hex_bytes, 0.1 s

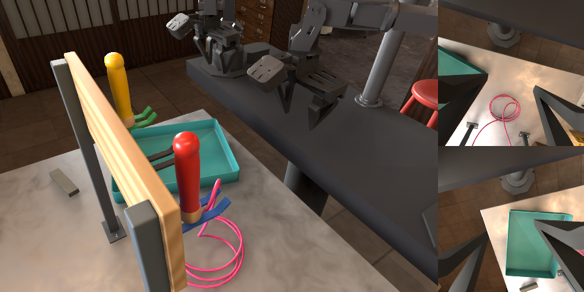R 1 341 736, 6 100 3, 56 -1 -83, 66. L 161 329 488, 6 100 3, 54 0 -84, 66. Camera 1373, 2 64 77, 100 -2 0

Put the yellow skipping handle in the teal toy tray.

80080080080080080000080080080080080080023A
